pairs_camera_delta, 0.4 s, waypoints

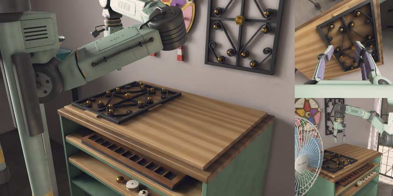R -125 -134 1117, 3 93 36, -42 -32 85, 60. Base. Camera 477, -2 -93 -36

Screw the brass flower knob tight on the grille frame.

position x=-8 y=+17 z=-15 rotation rx=-0.4 ry=-0.1 rz=+0.3
